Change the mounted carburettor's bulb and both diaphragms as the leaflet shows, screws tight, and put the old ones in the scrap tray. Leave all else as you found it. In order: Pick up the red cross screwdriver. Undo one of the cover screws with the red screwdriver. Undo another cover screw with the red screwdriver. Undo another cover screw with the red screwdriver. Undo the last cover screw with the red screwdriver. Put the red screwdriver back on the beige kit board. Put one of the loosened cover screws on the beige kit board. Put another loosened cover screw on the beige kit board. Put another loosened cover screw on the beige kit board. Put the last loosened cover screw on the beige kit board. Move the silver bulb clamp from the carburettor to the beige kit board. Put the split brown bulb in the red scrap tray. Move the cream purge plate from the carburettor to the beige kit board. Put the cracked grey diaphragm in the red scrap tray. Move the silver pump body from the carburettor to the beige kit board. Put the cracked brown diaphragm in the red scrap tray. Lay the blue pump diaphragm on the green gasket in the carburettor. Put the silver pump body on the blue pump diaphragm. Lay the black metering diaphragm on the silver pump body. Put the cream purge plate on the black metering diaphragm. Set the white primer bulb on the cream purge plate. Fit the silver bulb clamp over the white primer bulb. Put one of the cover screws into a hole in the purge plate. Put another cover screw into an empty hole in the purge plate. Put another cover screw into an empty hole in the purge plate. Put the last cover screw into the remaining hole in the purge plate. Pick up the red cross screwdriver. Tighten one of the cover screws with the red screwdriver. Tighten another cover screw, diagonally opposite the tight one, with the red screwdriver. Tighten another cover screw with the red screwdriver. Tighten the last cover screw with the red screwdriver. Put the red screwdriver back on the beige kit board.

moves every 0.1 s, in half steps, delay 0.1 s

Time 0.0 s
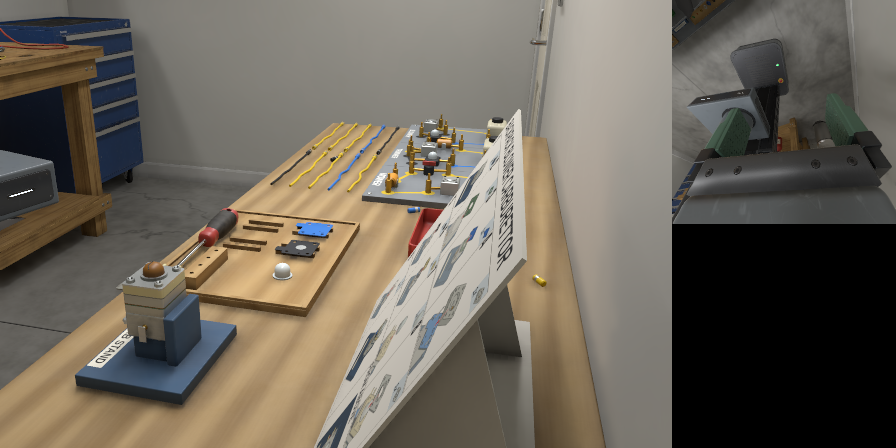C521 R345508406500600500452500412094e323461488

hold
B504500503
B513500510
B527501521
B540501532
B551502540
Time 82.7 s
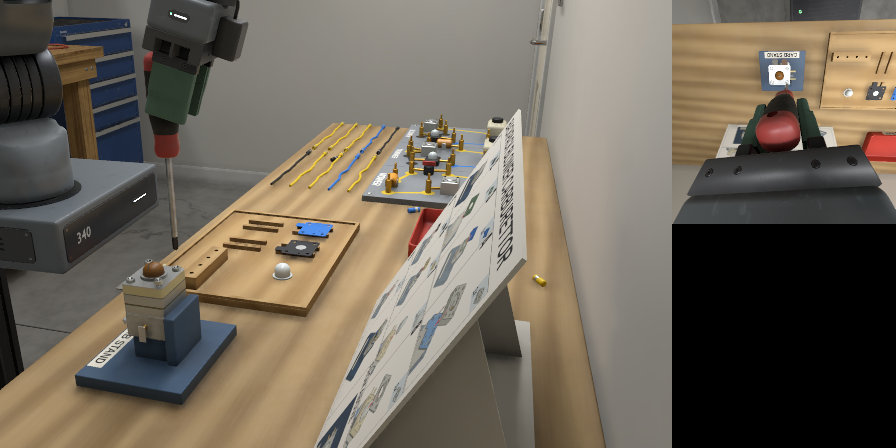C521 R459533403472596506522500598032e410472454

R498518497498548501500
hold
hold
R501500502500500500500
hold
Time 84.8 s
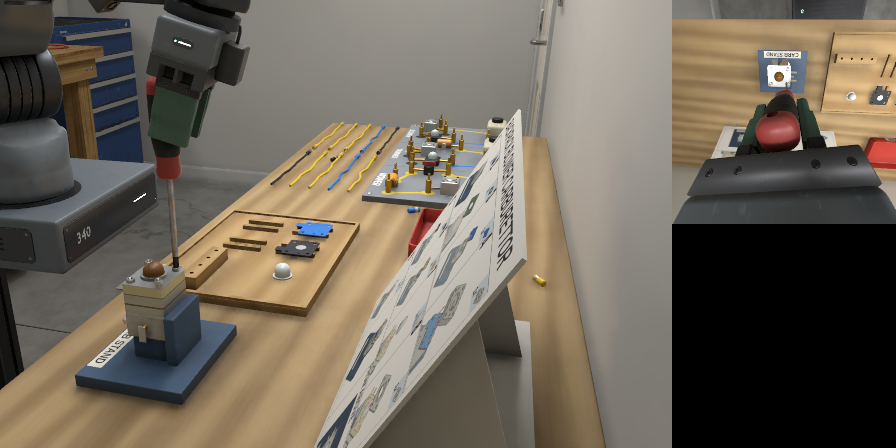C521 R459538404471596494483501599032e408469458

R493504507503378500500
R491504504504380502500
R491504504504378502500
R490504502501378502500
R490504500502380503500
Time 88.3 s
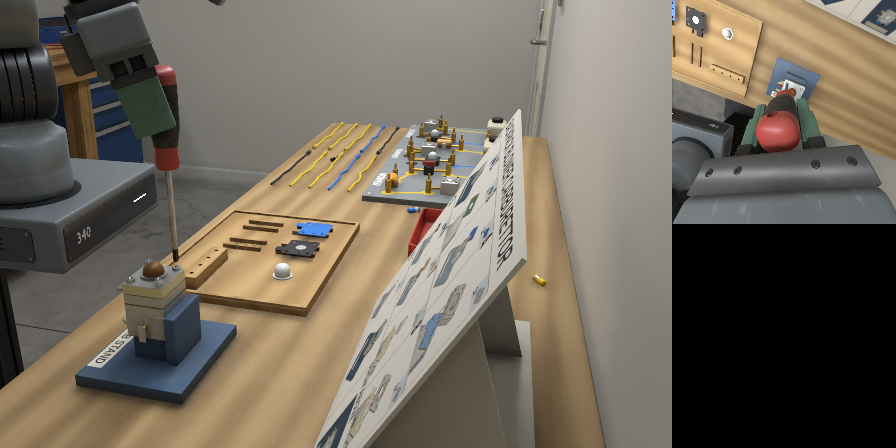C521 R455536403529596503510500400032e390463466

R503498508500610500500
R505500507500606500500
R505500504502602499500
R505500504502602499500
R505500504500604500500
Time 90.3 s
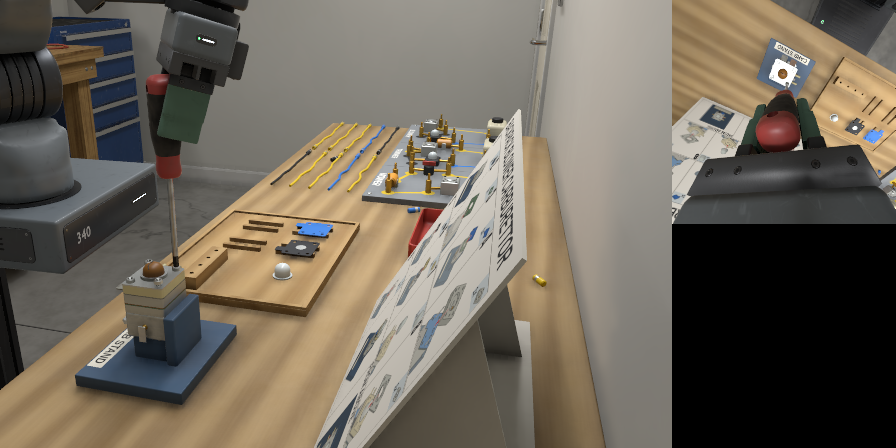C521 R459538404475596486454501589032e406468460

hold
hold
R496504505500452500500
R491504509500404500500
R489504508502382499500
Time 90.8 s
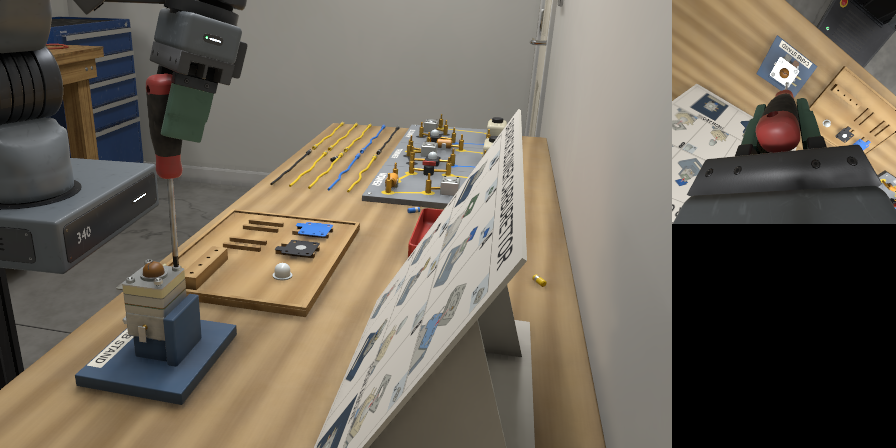C521 R459538405479596479433501574032e402466464

R490504502503382500500
R490504500502384503500
R492504499502384503500
R492504496500390503500
R491504494500394503500
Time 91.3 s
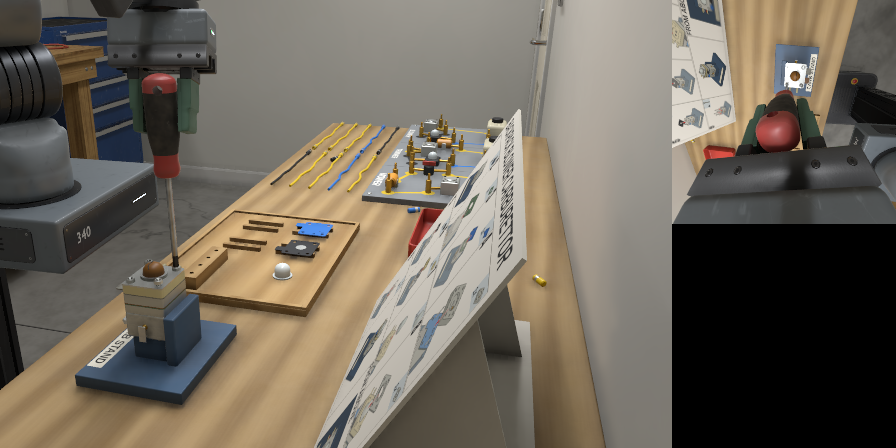C521 R456538405509596472403502477032e390462471

R493504493500398503500
R494504492500398503500
R496504491500396503500
R498504490500394503500
R500504490498392501500
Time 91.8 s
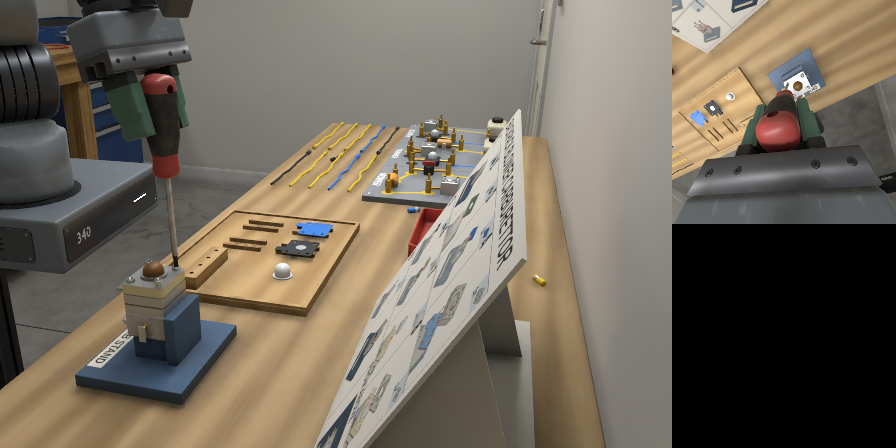C521 R455538404528595490461502408032e389462468

R502504489498386501500
R505504489497384500500
R506504491497382500500
R509504491497384500500
R510504493497382500500
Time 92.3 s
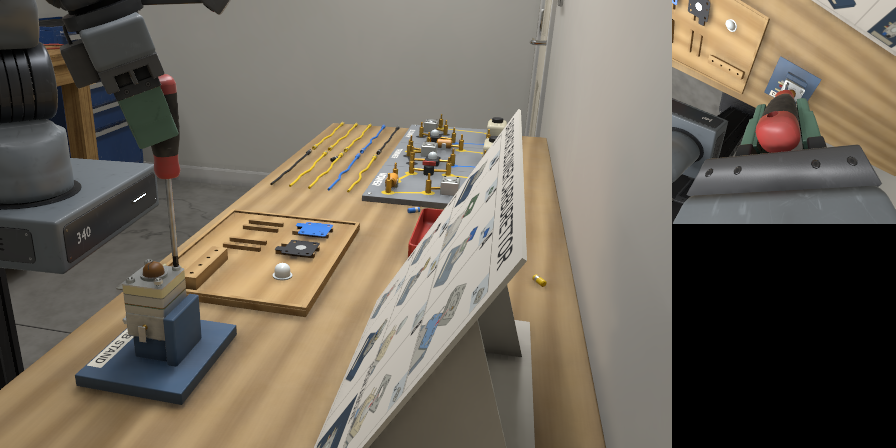C521 R455538402523595519559502420032e397467456

R511504495498382497500
R512504499498382497500
R510504500498382497500
R508504501500380497500
R506500501500396497500
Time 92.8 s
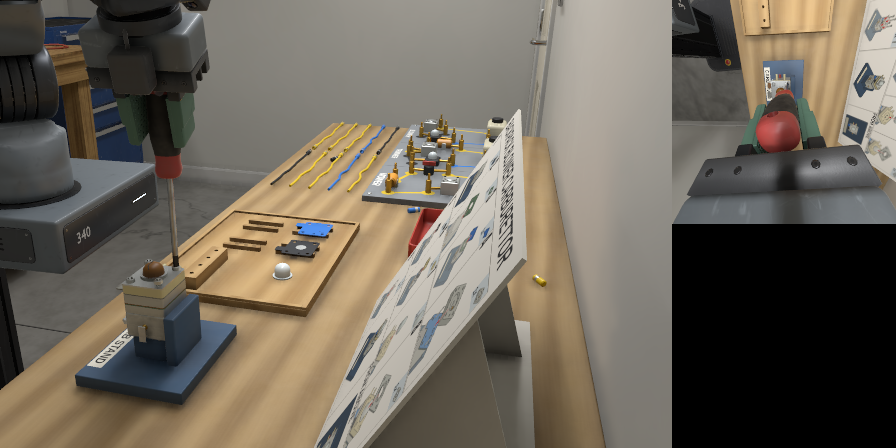C521 R457538401495596529599501514032e407473449

R504492502500440497500
R500484500499494498500
R494484499500556500500
R492494499500600500500
R492500499502618499500
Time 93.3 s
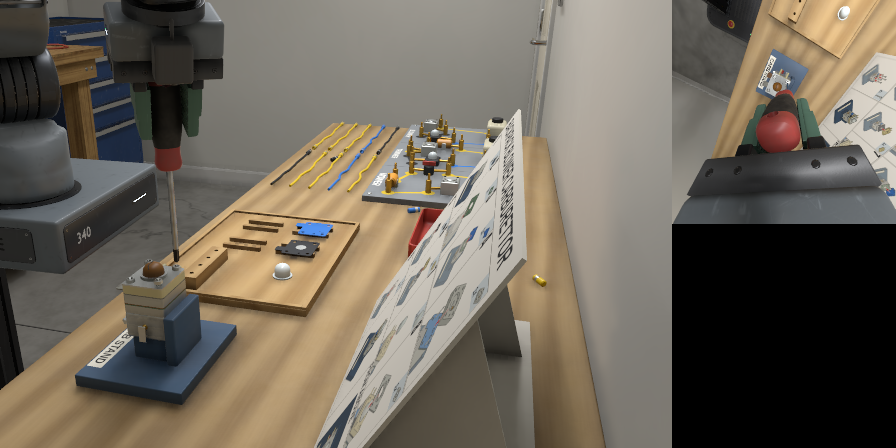C521 R457536401493596528597501523032e405472450

R491498501500620500500
R491498504501620502500
R493498507500622500500
R495498506500620500500
R496498508501620502500
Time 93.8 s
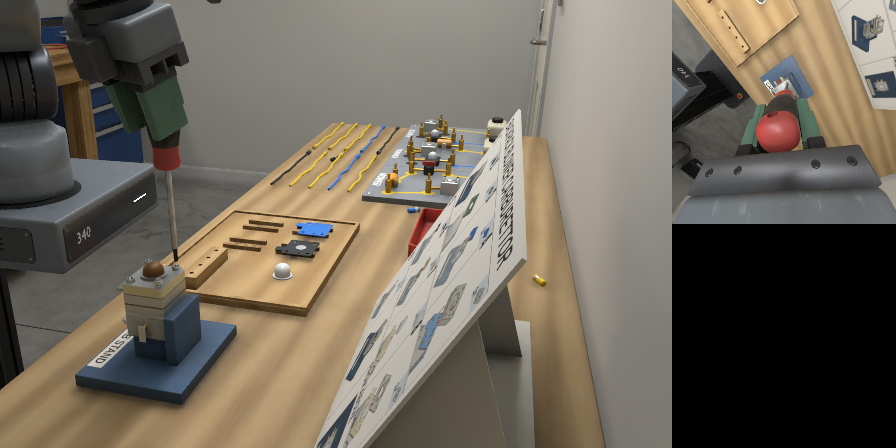C521 R455536402523595519565500424032e394465459

R499500508501620502500
R499500508500618500500
R501498509500614500500
R503498508500610500500
R505500507500604500500
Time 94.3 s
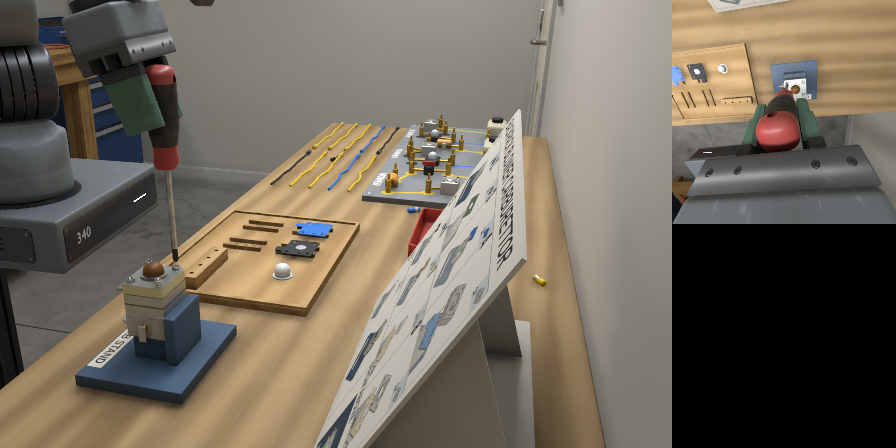C521 R455536404528595490465500406032e388462470

R506500505502602499500
R505500504502604499500
R507500503500606500500
R508500501500606500500
R510498500500614500500
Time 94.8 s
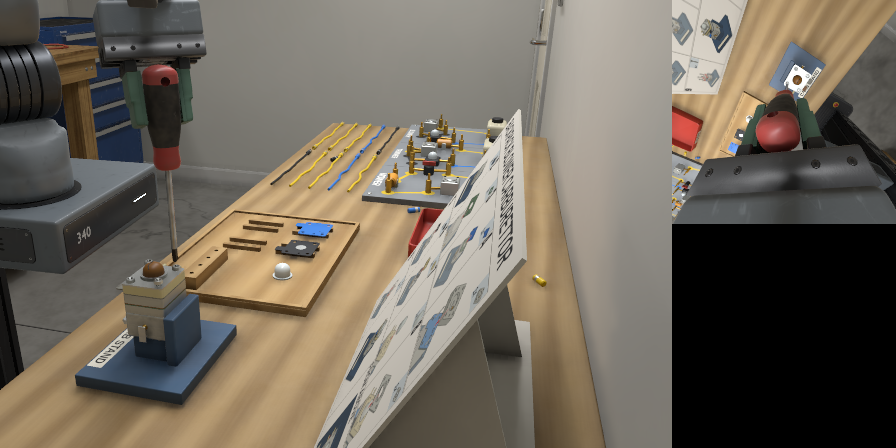C521 R456536405509596472404501473032e391462471

R509500499500620500500
R508500497500622500500
R507500495500622500500
R505500494500622500500
R505502494499612498500
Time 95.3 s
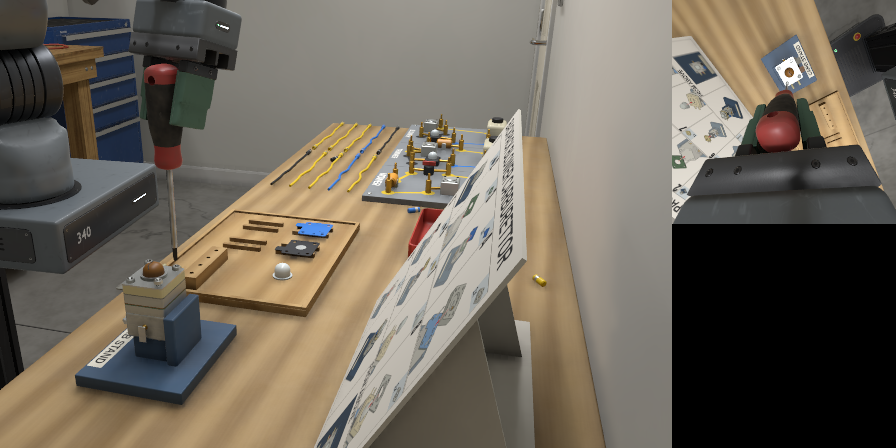C521 R459536405479596480430500572032e404467462

R502504496497578500500
R499506498500546500500
R500510500500518500500
R500514500500494500500
R500510503500464500500
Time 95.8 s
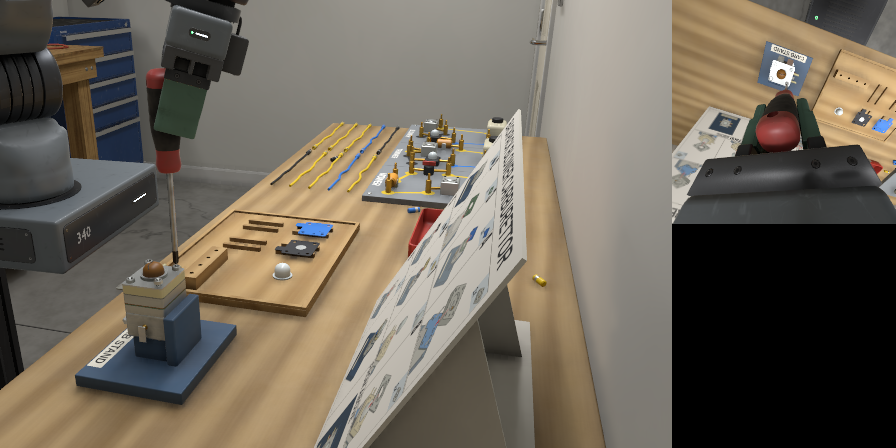C521 R459538404472596492474501596032e408469458

R500504503500452500500
R500504503500466500500
R500504500
hold
hold
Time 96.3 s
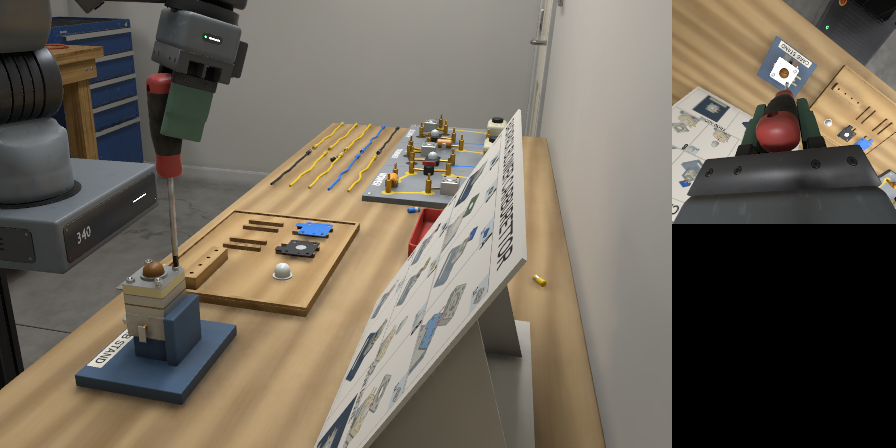C521 R459538405475596485451501587032e406468461

R495504503502452499500
R492504506502404499500
R490504507502382499500
R491504504501384502500
R490504500502382503500
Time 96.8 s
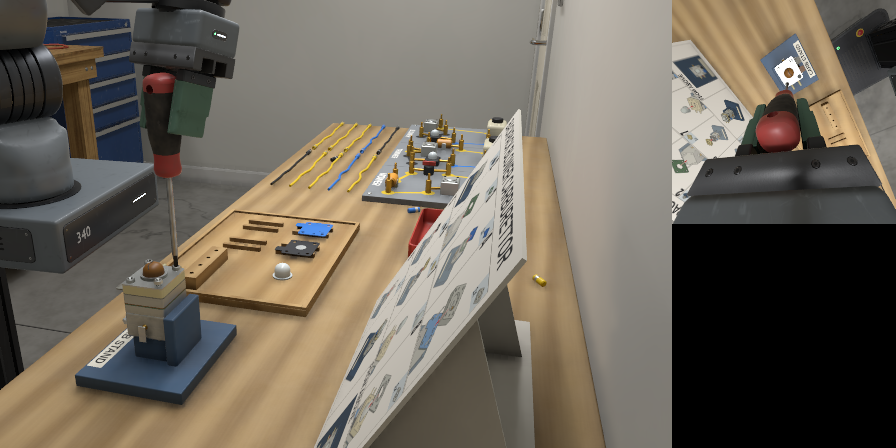C521 R458538406490596472408502539032e396463468

R489504498501384502500
R490504497501388502500
R492504496500394503500
R495504493500398503500
R494504492500398503500
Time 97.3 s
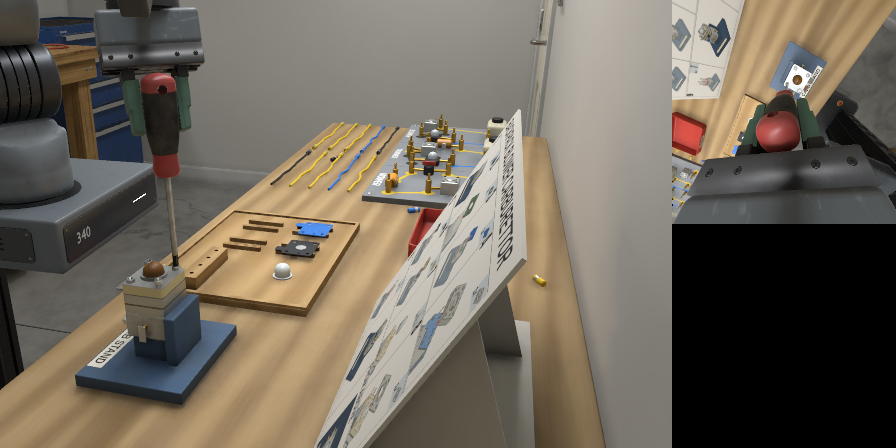C521 R455538405519595477418502443032e388462471

R496504491500398503500
R498504490498396501500
R500504490497392502500
R502504489497386502500
R505504489498382501500
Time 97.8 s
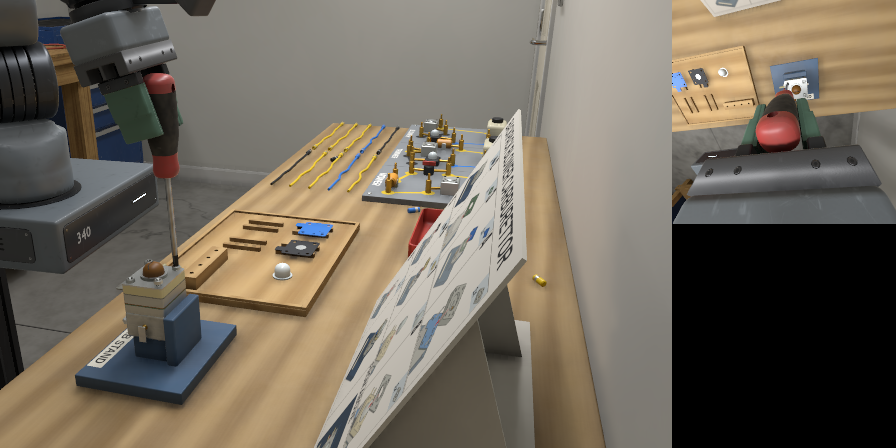C521 R455538403530595501500502400032e391463464

R505504489497382500500
R507504493497382500500
R510504493496382498500
R511504495499380498500
R510504498498382497500
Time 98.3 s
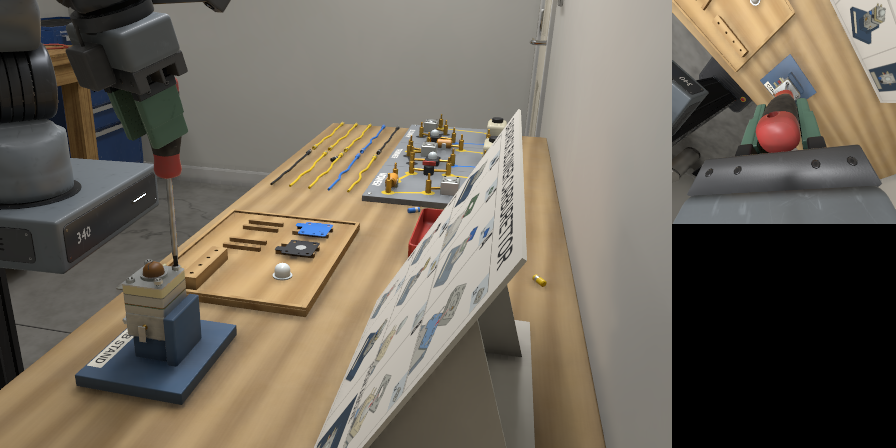C521 R456538401513596527588502452032e401469452

R510504500498384497500
R508504501499382496500
R506500501500396497500
R504492502500438497500
R501484502499492498500
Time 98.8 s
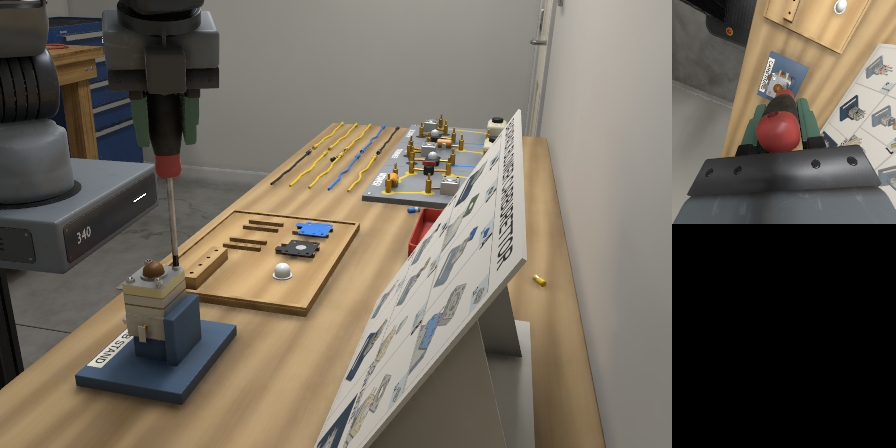C521 R458538401486596526589501546032e408473449

R494486499500556500500
R492494499500600500500
R492498499500620500500
R491498501500622500500
R492500503500622500500
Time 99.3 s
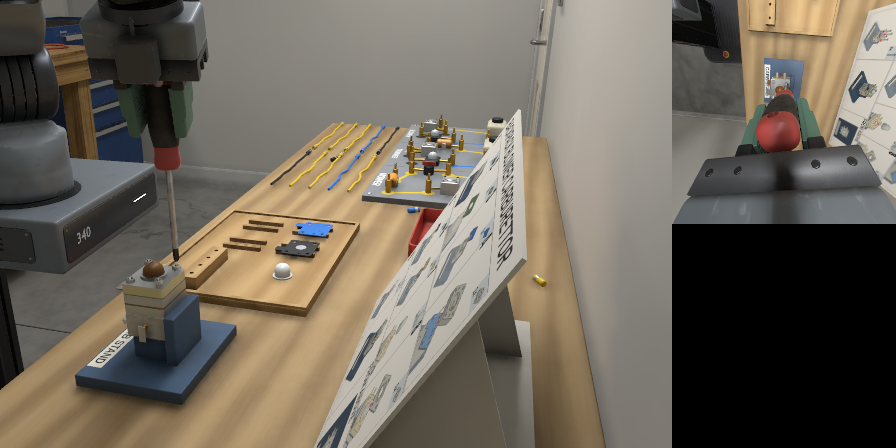C521 R457536401506596528598500480032e401469452

R493500505500620500500
R493498507500622500500
R494498509501620502500
R499498508503622500500
R501498509500618500500
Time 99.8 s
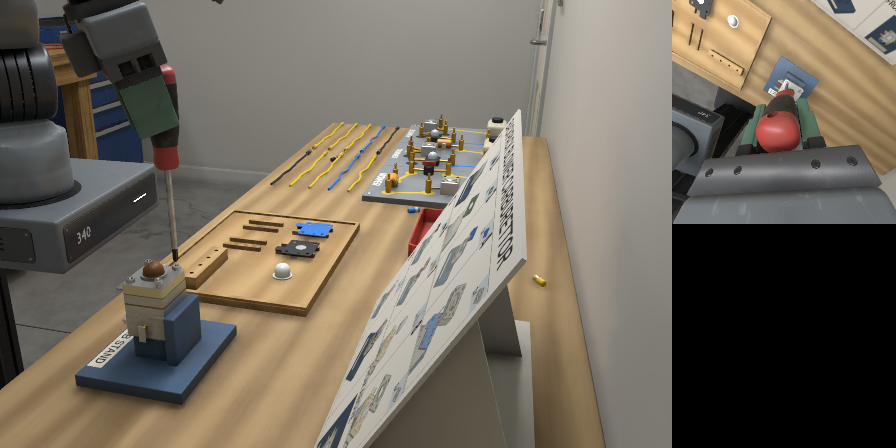C521 R455536403528596508527500404032e391463464

R500500507500614500500
R501500509500608500500
R505500507500604500500
R506498505500602500500
R506498505502602499500
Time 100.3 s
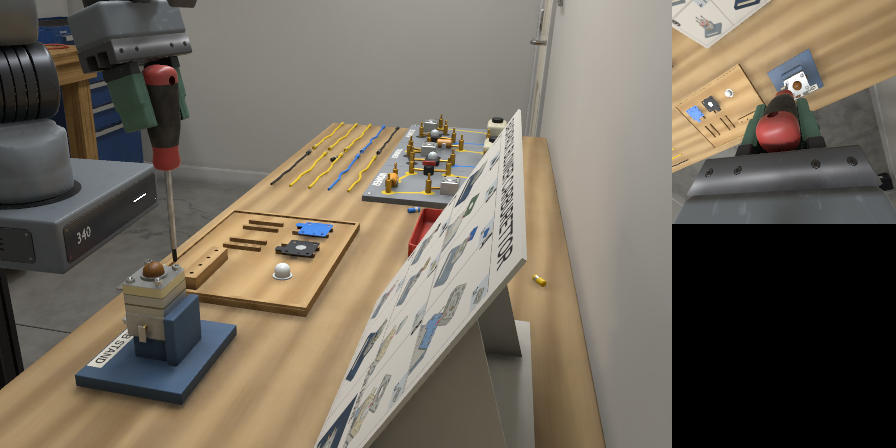C521 R456536405522596480433500425032e388461472

R507500503502604499500
R508500501500608500500
R509500499500614500500
R509500499500620500500
R508500497500622500500
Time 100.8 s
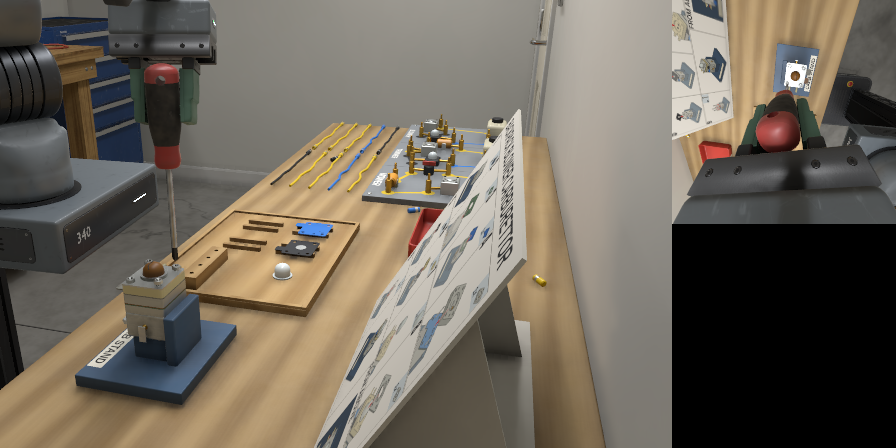C521 R457536405497596471401501514032e396463468

R507500495500622500500
R505500494500622500500
R505500494500612500500
R502502496498580501500
R500506497497546500500
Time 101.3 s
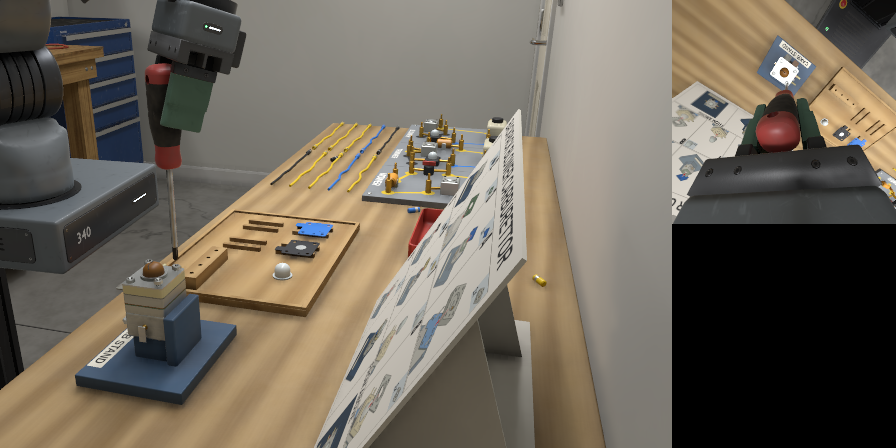C521 R459536404473596489462500593032e407469459

R500512500
R500514500500494500500
R500510503500466500500
R500504503500452500500
R500504503500466500500
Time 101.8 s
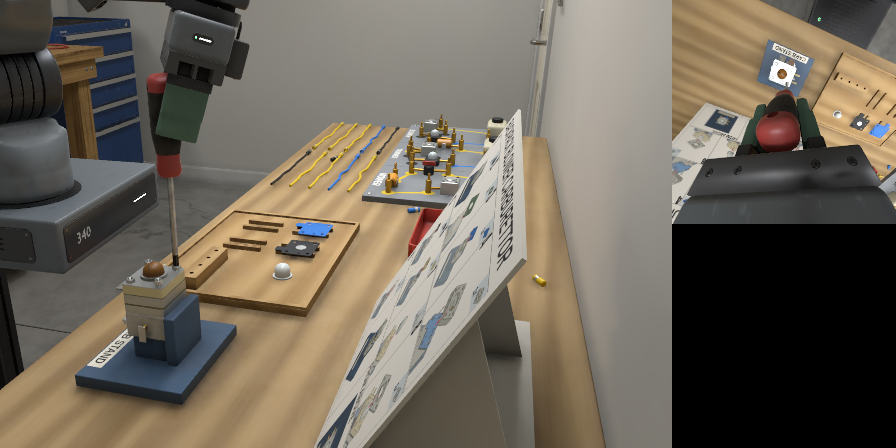C521 R459538404474596487460501592032e406468460

hold
hold
R495504503502452499500
R492504506502404499500
R490504507500382500500
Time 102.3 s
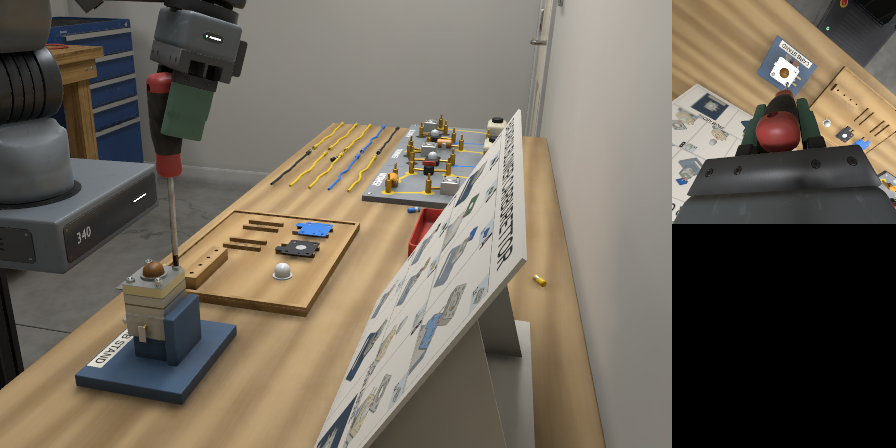C521 R458538405479596480433501575032e402466464

R491504504501380502500
R490504500502382503500
R489504498501384502500
R490504497500388503500
R492504496500392503500
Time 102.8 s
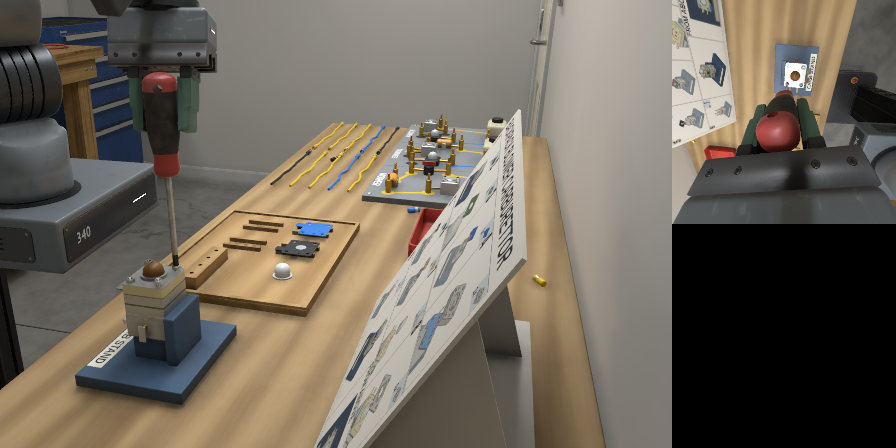C521 R456538405509595472402502478032e390462471

R494504492500396503500
R494504492500396503500
R496504491500396503500
R498504490498394501500
R500504490497392502500
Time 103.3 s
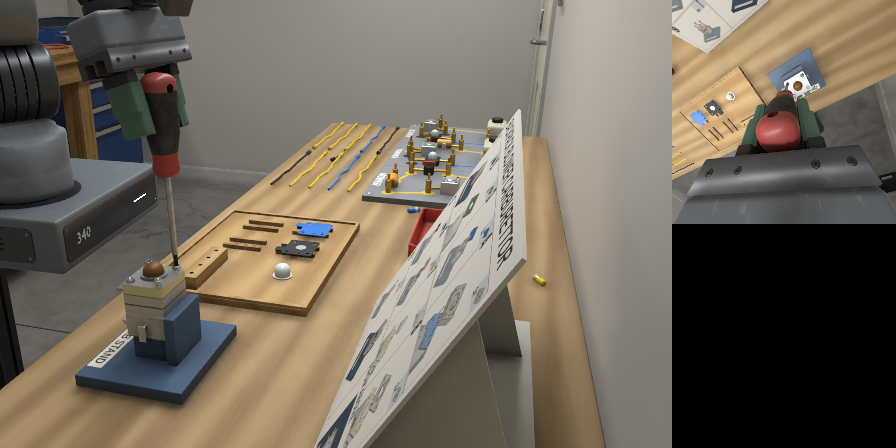C521 R455538404528595490461502408032e389462468

R503504490497388502500
R505504489497384500500
R505504489497382500500
R507504493497382500500
R510504493496382498500
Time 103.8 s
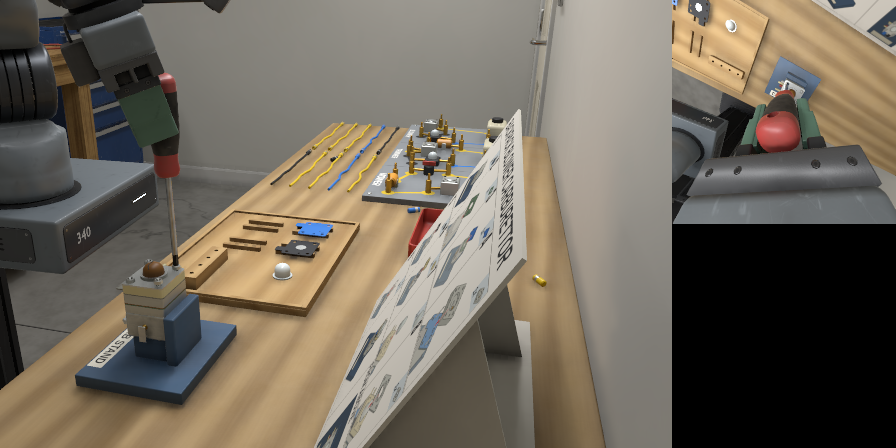C521 R455538402523595519559502419032e397466456

R511504495498380497500
R510504498498380497500
R510504500498380497500
R508504501499382496500
R507500503500396497500
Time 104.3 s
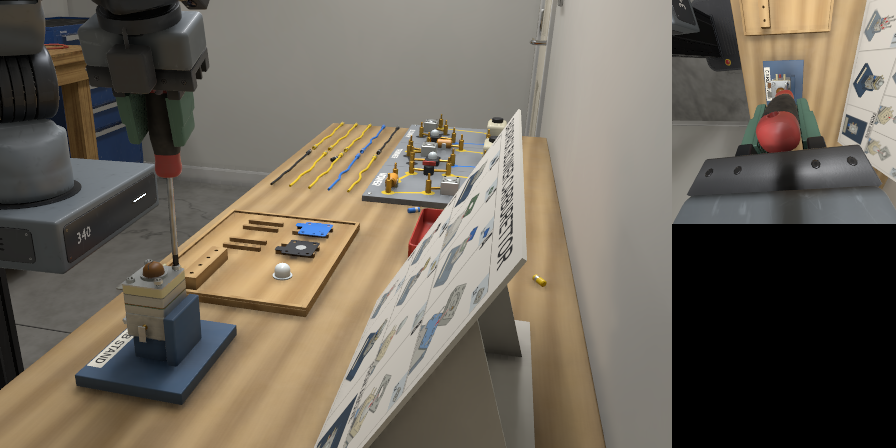C521 R457538401495596529599501514032e406473449

R504492502500438497500
R500484500499492498500
R494486499500556497500
R492494499500600500500
R492498499501620502500
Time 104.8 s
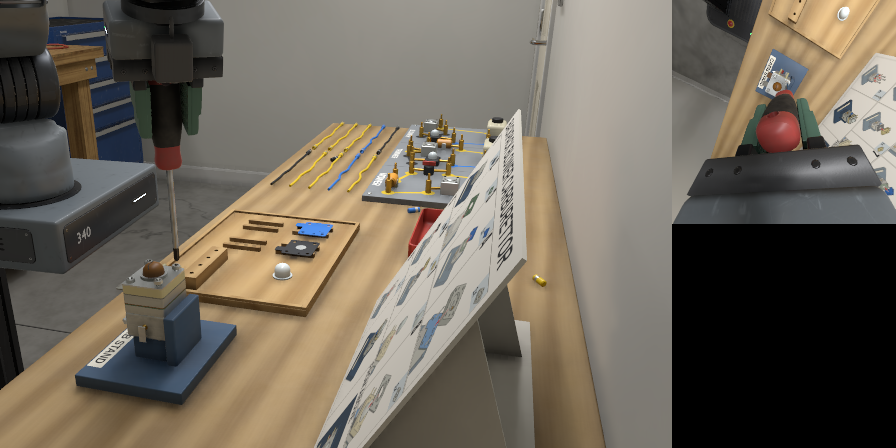C521 R457536401494596528597500524032e405472450

R491498501500620500500
R492500503500620500500
R492498506500622500500
R495498506501622502500
R496498508501622502500
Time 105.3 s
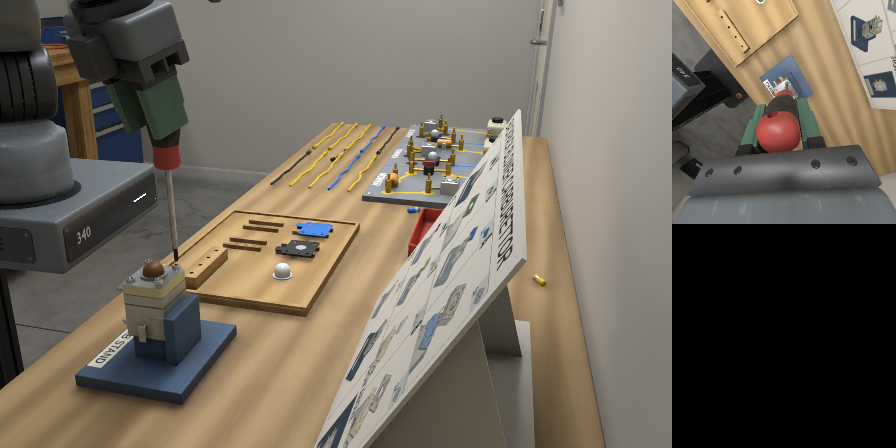C521 R455536402523596519565500424032e395465459

R499500508500622500500
R500500510500620500500
R501498509500614500500
R503498508500608500500
R505500507500604500500
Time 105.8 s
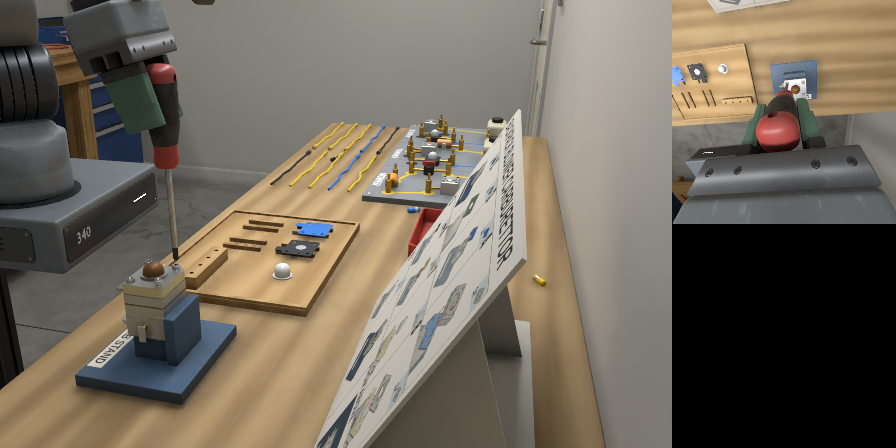C521 R455536404528595490465500406032e388462470

R505500507502602499500
R505500504502602499500
R507500503500604500500
R508500501500608500500
R508498501500614500500
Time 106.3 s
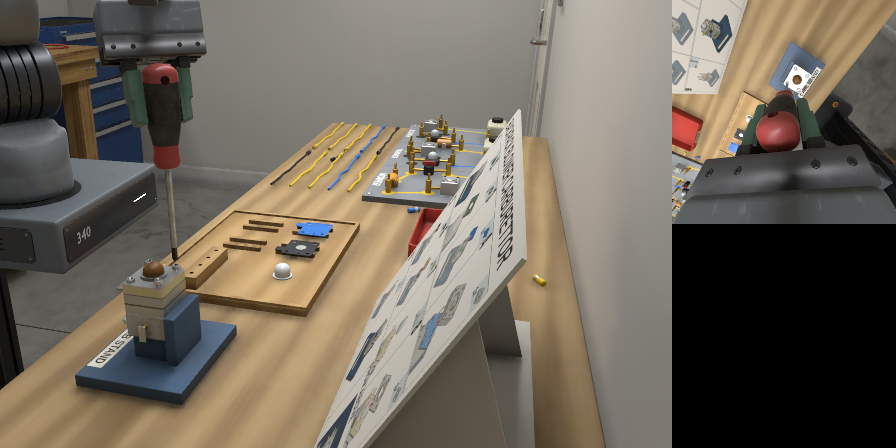C521 R457536405509596472404500473032e391462470

R509500499500618500500
R508500497500622500500
R508500494500624500500
R505500494499622498500
R504502495499610498500
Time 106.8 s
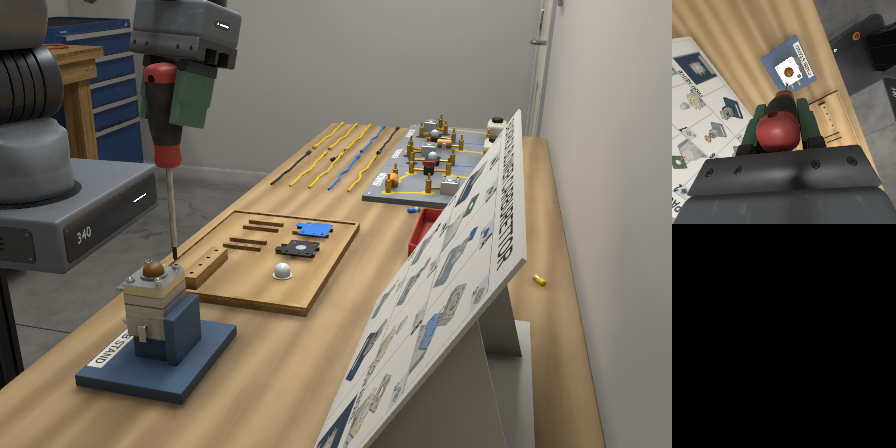C521 R459536405479596480431500572032e404467462

R502502496500580500500
R500506497500544500500
R500512500
R498514501498494501500
R500508503500466500500
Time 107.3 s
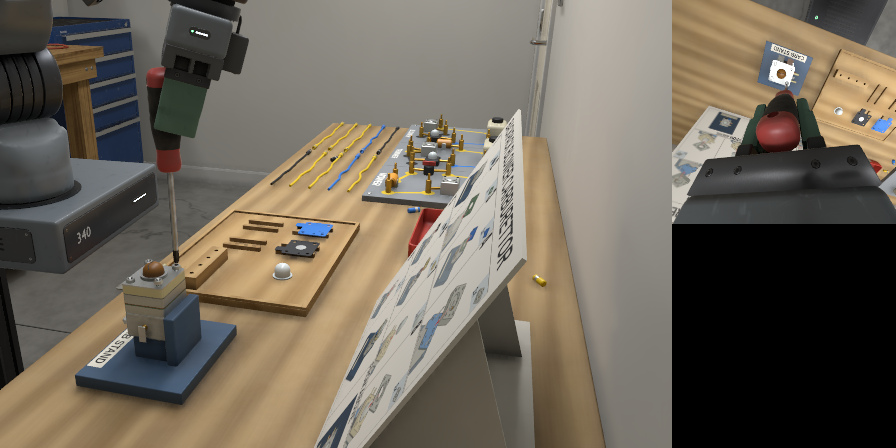C521 R459537404472596492473501596032e408469458

R500504503500452500500
R501504502500466500500
hold
hold
hold
